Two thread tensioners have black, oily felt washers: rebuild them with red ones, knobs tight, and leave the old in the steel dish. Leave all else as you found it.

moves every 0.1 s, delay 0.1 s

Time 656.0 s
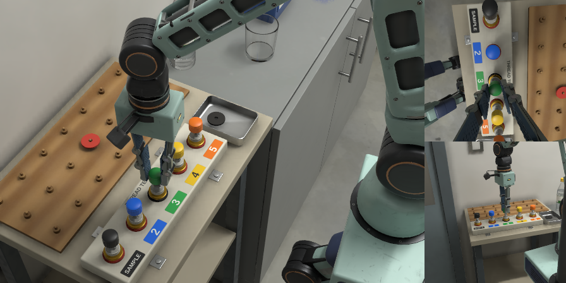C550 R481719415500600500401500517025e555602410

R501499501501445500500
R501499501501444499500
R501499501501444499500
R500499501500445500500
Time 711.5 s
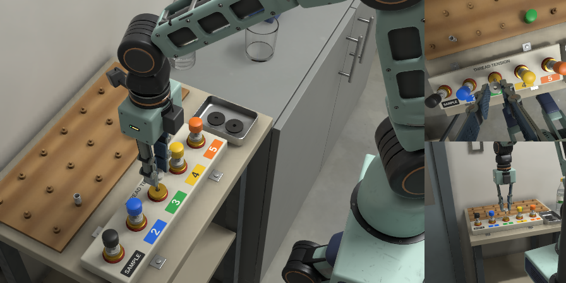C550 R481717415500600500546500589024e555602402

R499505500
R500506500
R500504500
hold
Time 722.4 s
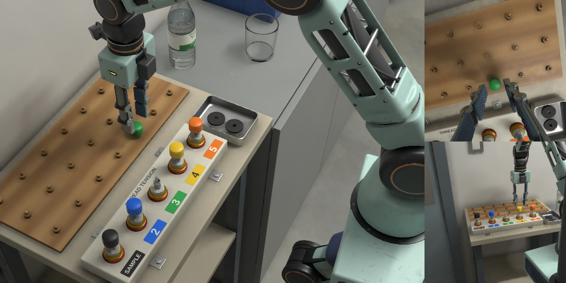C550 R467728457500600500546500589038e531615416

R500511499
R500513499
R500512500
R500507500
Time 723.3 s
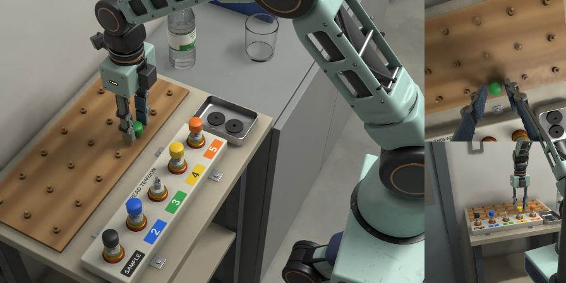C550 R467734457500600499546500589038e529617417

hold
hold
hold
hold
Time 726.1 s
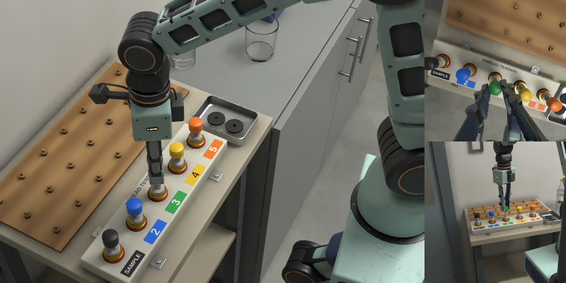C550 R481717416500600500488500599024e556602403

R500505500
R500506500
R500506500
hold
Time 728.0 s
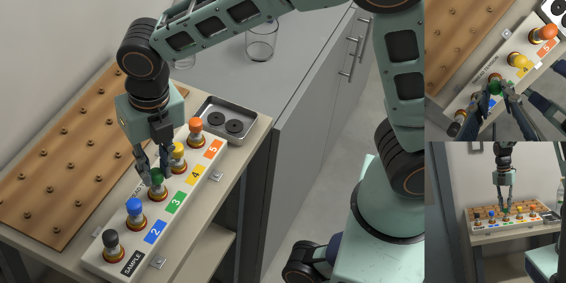C550 R481719415500600500592500540024e554602401

R501501501499556501500
R501501501500556501500
R501501501500556500500
R501501501500556500500
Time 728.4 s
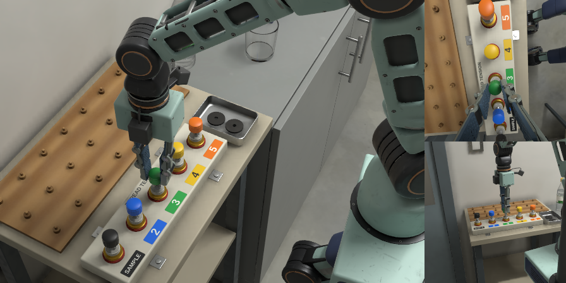C550 R481719415500600500591500459024e553602399

R501501501500556501500
R501501501500553501500
R501501500500537500500
R501501500500519500510
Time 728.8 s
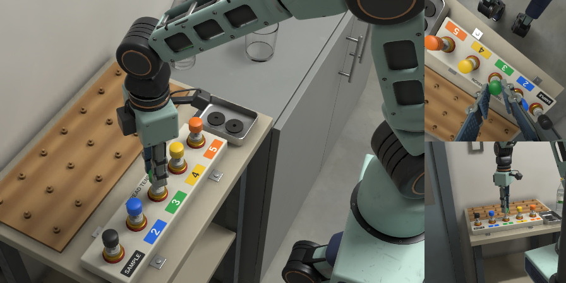C550 R481719416500600500535500406024e553603396

hold
R501500500
hold
R500500500500496500500
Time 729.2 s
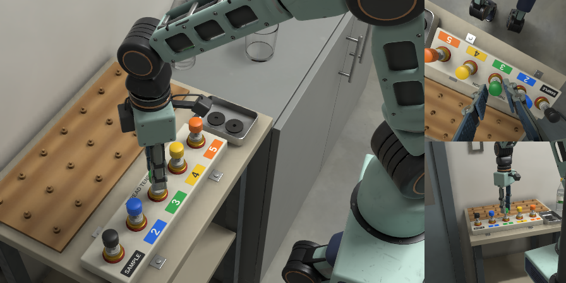C550 R481719416500600500526500403034e553603396

R500500500500477500500
R500500500501456500500
R500500500501446500500
R500500500500444499500
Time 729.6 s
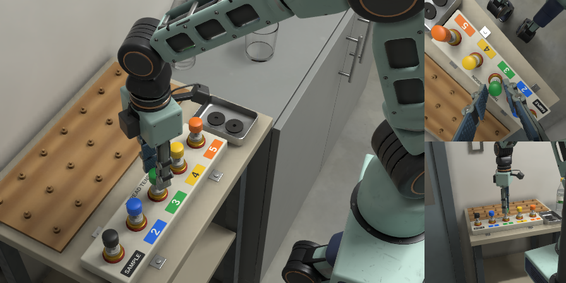C550 R481719416500600500565500424034e553602397

R500500500500444499500
R499500500500444500500
R500500500500445500500
R500500500500445500500
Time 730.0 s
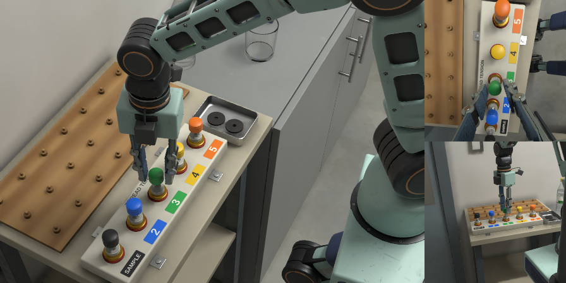C550 R481719416500600500600500497034e554602400

R500500500500444500500
R500500500501444500500
R500500500501445500500
R500500500500444499500
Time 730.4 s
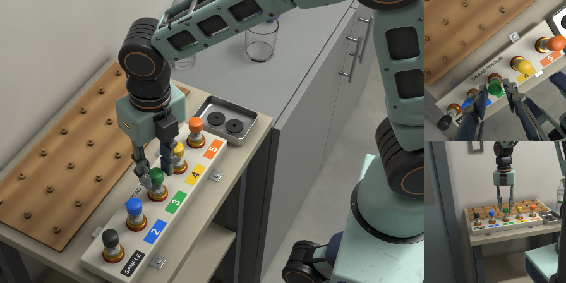C550 R481719416500600500569500572034e554602402

R500500501500444499500
R500500500500444500500
R500500500500444500500
R500500500501444500500e500500501
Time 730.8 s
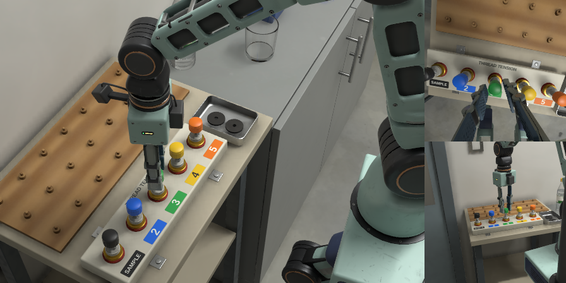C550 R481719416500600500493500600034e554602404

R500500500501444500500
R500500499500444500500
R500500501500445500500
R500500501501444500500
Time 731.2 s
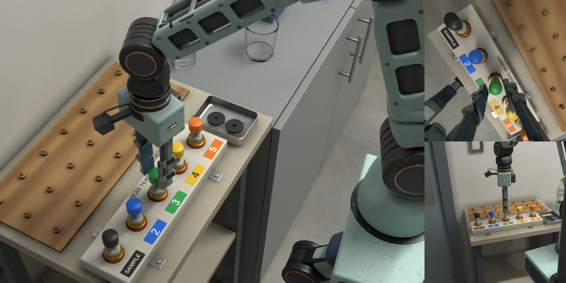C550 R481719416500600500421500561034e555602405

R500500500501444500500
R500500500500444499500
R500500500500444499500
R500500500500445500500
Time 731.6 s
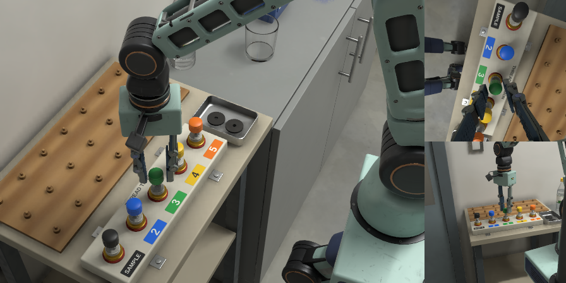C550 R481719416500600500402500482034e555602408

R500500500500445500500
R500500500501448500500
R500500500501464500500
R501500500500483500500
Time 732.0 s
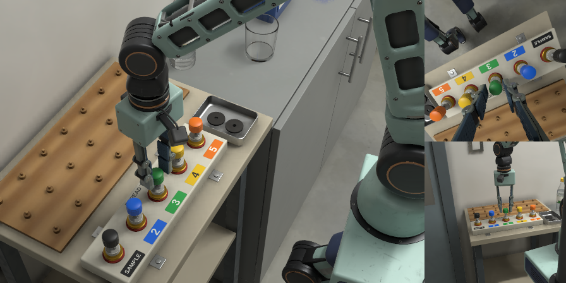C550 R481719416500600500442500418034e555602410

hold
R500500500500499500500
R500500500500500500500
R500500500500500500484
hold
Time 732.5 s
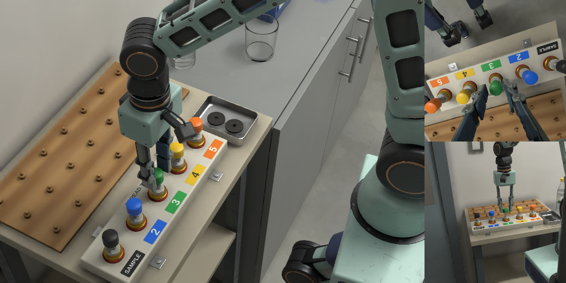C550 R481719416500600500450500413034e555602410

hold
hold
hold
hold
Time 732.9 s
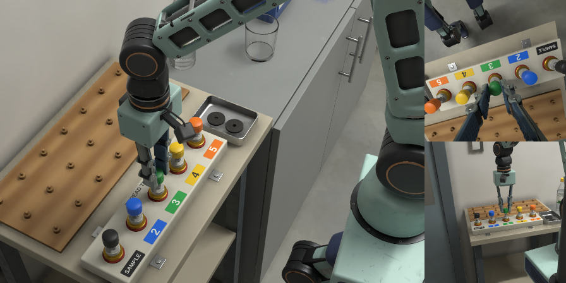C550 R481719415500600500450500413024e555602410

R500500501500512500500
R500500501500533500500
R500500501500547500500
R500500501500552500500
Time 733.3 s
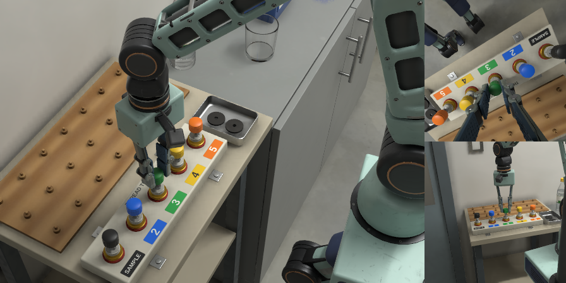C550 R481719415500600500426500433024e555602410

R501500501500553501500
R501500501500553501500
R501500501499553500500
R501500501499553501500
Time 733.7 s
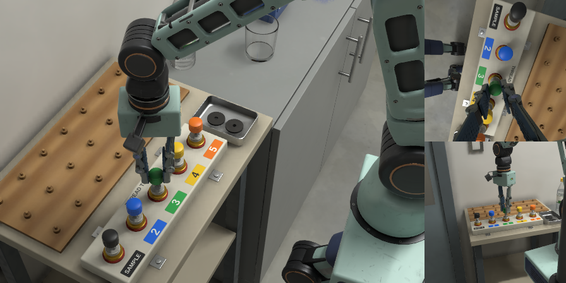C550 R481719415500600500400500505024e555602408

R501500501500553501500
R501500501500553500500
R501500501500553500500
R501500501500553500500
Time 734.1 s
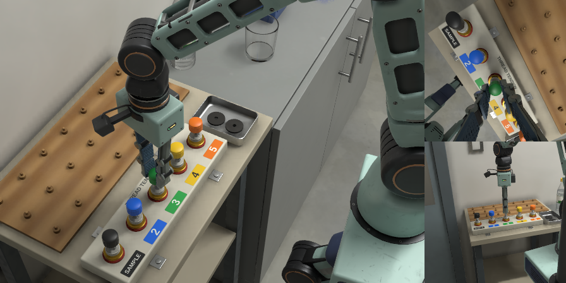C550 R481719415500600500432500574024e554602406

R501500501500553500500
R502500501500554500500
R502500501499553500500e500500492
R502500500499553501500
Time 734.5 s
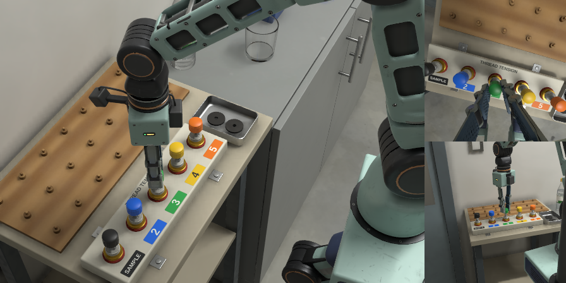C550 R480719416500600500504500600024e554602404

R502500500500553500500
R501500500499554500500
R501500500499553500500
R501500500499553500500
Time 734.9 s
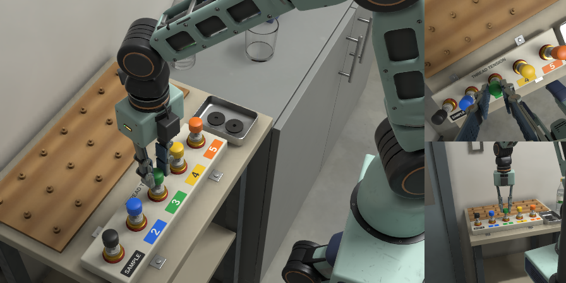C550 R481719416500600500574500567024e554602401

R501500500499553500500
R501500500499552500500
R501500500500552501500
R501500500500553501500
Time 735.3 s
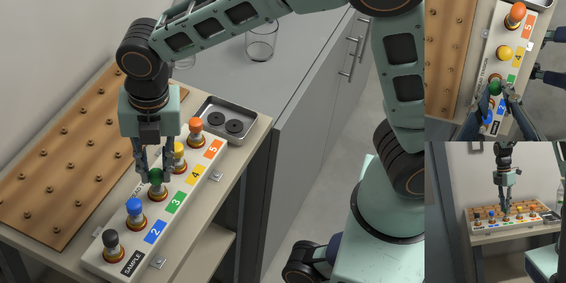C550 R481719416500600500600500495024e553603399

R501500500499553501500
R501500500499553501500
R501500500500553500500
R500500500500552500500
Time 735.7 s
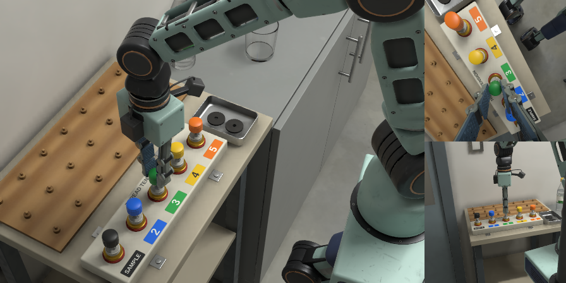C550 R481719416500600500567500426024e553603397

R500500500500541500500
R500500500500519500500
R500500500500505500500
hold
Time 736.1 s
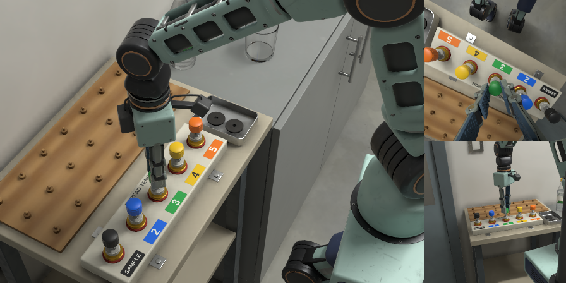C550 R481720416500600500526500403024e553603395

hold
R500500500500500500510
hold
hold
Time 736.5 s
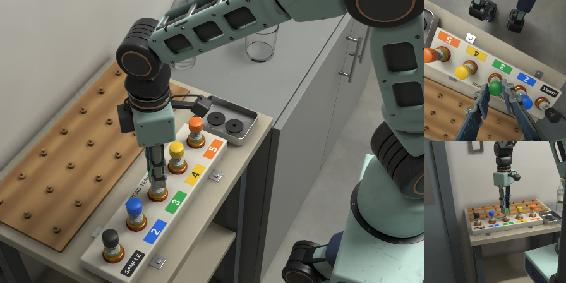C550 R481720416500600500526500403030e553603395

hold
R500500500500487500500
R500500500500465500500
R500500500500450500500
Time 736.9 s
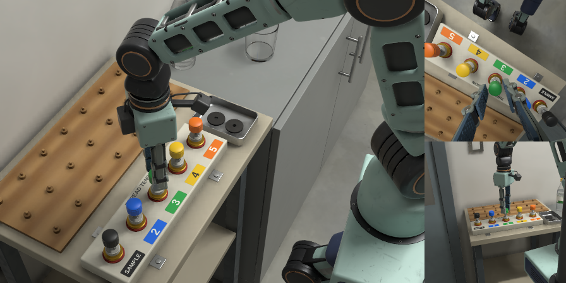C550 R481720416500600500539500408034e553603396

R500500500500445500500
R500500500500445500500
R500500500501445500500
R500500500501444500500
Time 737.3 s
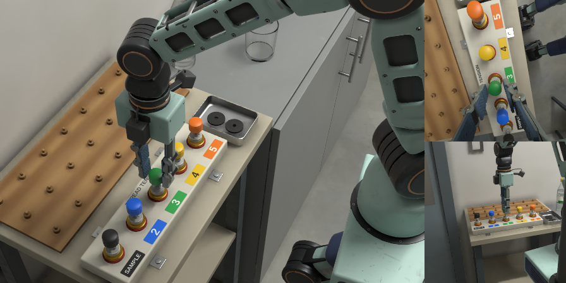C550 R481720416500600500594500466034e553603398

R500500500500443500500
R500500500500444500500
R500500500500444500500
R500500500501445499500
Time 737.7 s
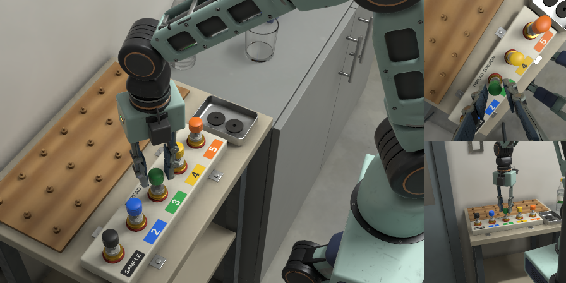C550 R481720416500600500588500548034e554602401

R500500501501445499500
R500500500500444500500
R500500500500445500500
R500500500500444500500
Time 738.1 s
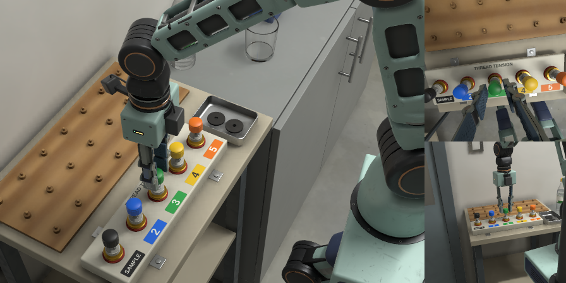C550 R481720416500600500524500597034e554602403

R500500500500444500500
R500500500501445500500
R500500500501445500500
R500500500500445499500
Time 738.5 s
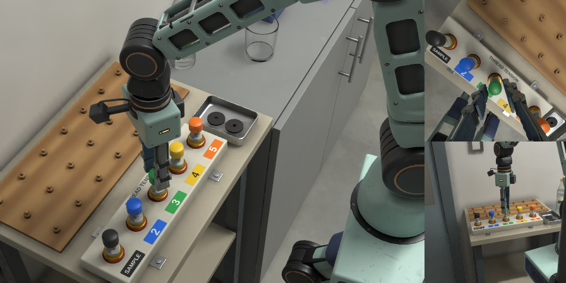C550 R481720416500600500444500583034e555602406

R500500500500444499500
R500500500501443500500e500500501
R500500500501445500500
R500500500500444500500
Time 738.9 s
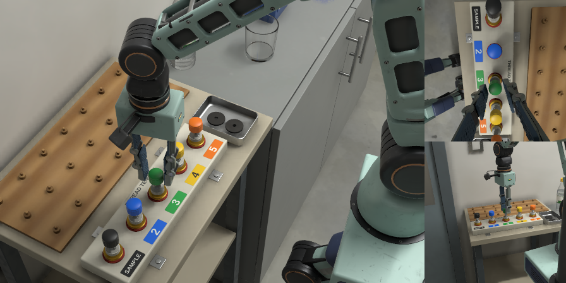C550 R481720416500600500401500513034e555602407

R500500500500445500500
R501500500500445500500
R500500500500445500500
R500500500500455500500
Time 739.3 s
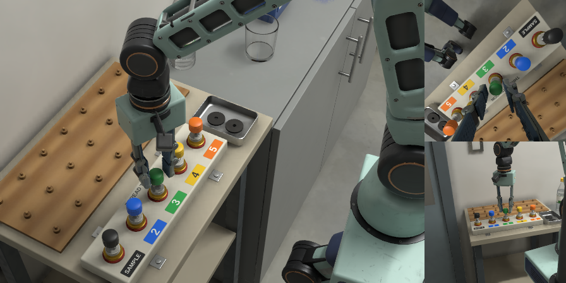C550 R481720416500600500423500436034e555602409

R500500500500474500500
R500500500501489500500
hold
hold
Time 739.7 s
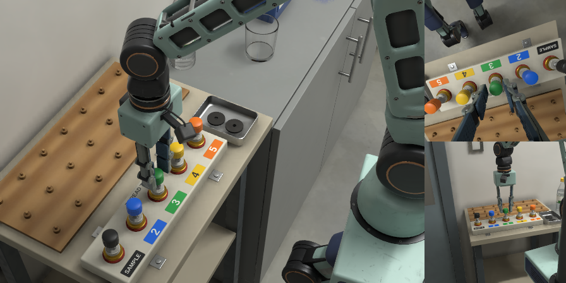C550 R481720416500600500450500413034e555602410

hold
R500500500500500500484
hold
hold
hold
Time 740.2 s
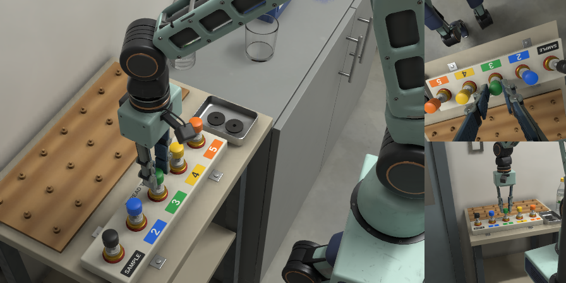C550 R481720416500600500450500413025e555602410

hold
hold
R501500500500512500500
R501500500499533500500
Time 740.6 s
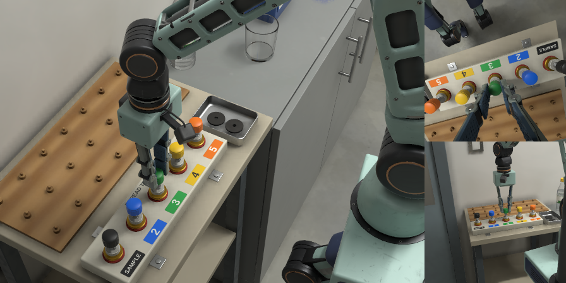C550 R481720416500600500449500414024e555602410

R501500501499548500500
R501500501499552500500
R501500501499553500500
R501500500499554500500
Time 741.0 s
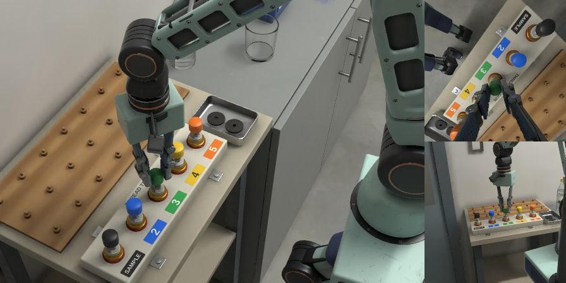C550 R481720416500600500406500465024e555602409

R501500500500554501500
R501500501500553501500
R501500501499553501500
R501500501500553500500
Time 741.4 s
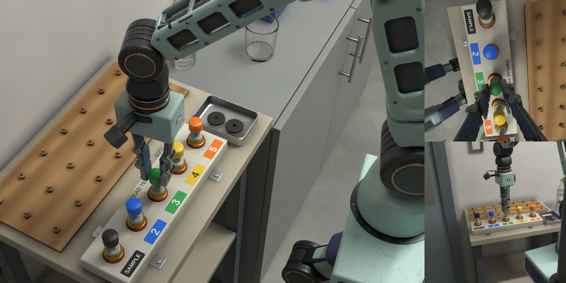C550 R481720416500600500410500543024e554602407

R501500500500553500500
R501500500500553500500
R501500500500553500500
R501500500500552500500
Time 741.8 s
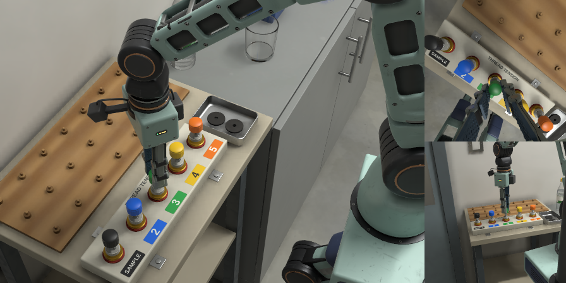C550 R481720416500600500467500594024e554602405

R501500501499552500500
R501500500499553501500
R501500500500553501500
R501500500500553500500e499500492
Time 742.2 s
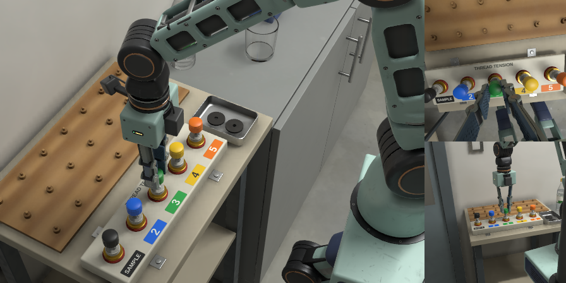C550 R481720416500600500543500590024e554602403

R501500500499553500500
R501500500499553500500
R501500500499552500500
R501500500500553501500
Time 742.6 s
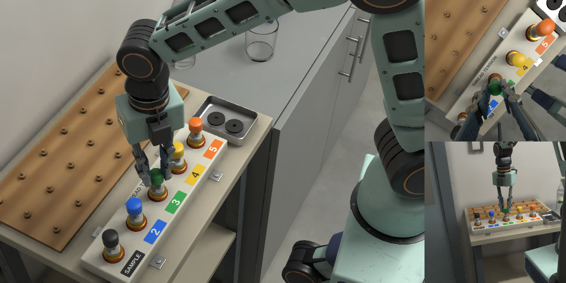C550 R481720416500600500594500534024e553602401

R501500500500553501500
R501500500499553501500
R501500500499553501500
R501500500500552500500
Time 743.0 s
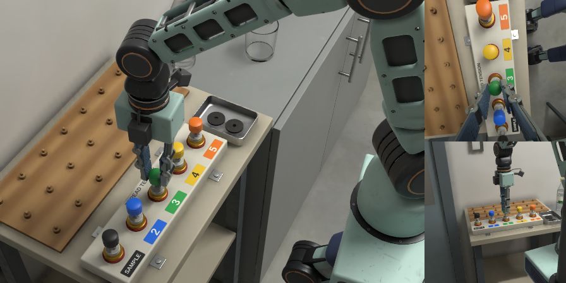C550 R481720416500600500590500457024e553603398

R501500500500552500500
R501500500500553500500
R501500500500541500500
R501500500500520500500
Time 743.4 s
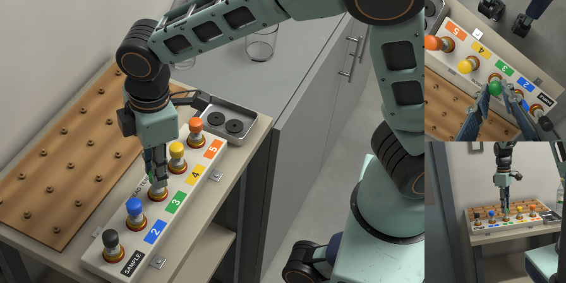C550 R481720416500600500535500406024e552603396

hold
hold
R501500500500499500510
hold
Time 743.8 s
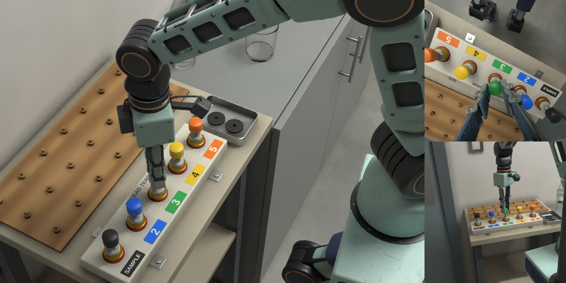C550 R481720416500600500525500403024e552603395

hold
hold
R499500500500496500500
R500500500500477500500
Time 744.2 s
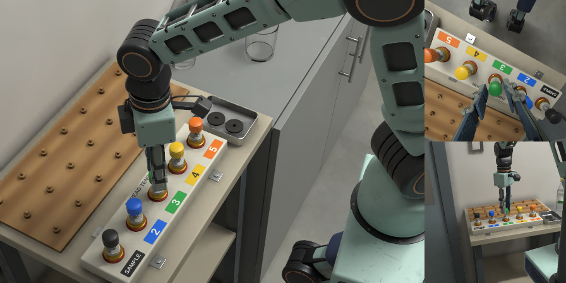C550 R481720416500600500526500404034e553603395

R500500500500456500500
R500500500500446500500
R500500500500444500500
R500500500501444500500
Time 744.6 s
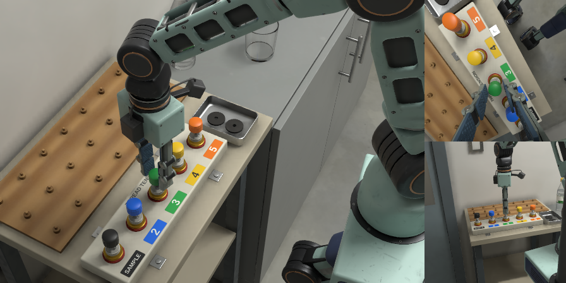C550 R481720416500600500579500439034e553603397

R500500500501444500500
R500500500500444500500
R500499500500445500500
R500499500500444500500
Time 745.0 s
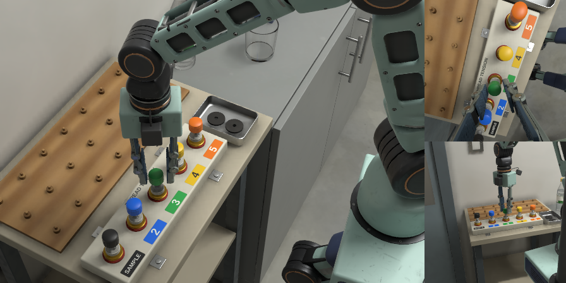C550 R481720416500600500599500517034e554602400

R500500500501443499500
R499500501501444499500
R500500500500444500500
R500500500500444500500
